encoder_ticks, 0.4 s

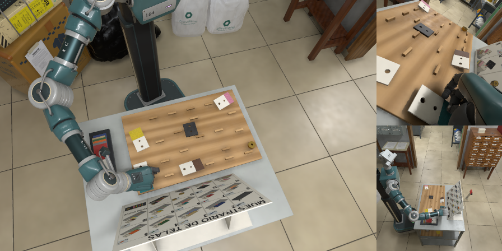R joints 49 54 -55 65 -73 77 106, 530 -311 15, -15 3 -99, 26 97 -1, 28, tips 16 17 107, 16 77 107, 6 44 74, -10 41 66, -22 39 59. Torso joints 676. Base. Camera 799 -317 946, -35 25 -90, 53 85 3
2610,2663,1422,2789,1220,2929,3256,28,16,17,107,16,77,107,6,44,74,-10,41,66,-22,39,59,676,0,0,2048

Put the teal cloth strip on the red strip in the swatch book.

2614,2669,1423,2802,1221,2932,3266,13,17,23,105,17,71,106,6,44,71,-10,41,63,-21,39,57,676,0,0,2048
